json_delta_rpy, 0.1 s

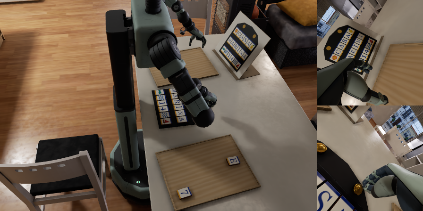R 333 -86 55, 0 1 -100, 100 2 0, 0, tips 12 38 103, 19 44 105, 5 45 104, -8 35 49. L 367 367 126, -1 -1 -100, -96 27 0, 67, tips 12 1 105, 20 -79 106, 5 -79 106, -8 -34 55. Base. Camera -74 -1090 1170, 9 68 -73, 99 -13 0

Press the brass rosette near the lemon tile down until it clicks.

{"right": {"middle": {"middle_x": 0.3, "middle_y": -0.8, "middle_z": -1.1}, "ring": {"ring_x": 0.0, "ring_y": 1.0, "ring_z": -0.9}}, "left": {"grip": 0.84}}
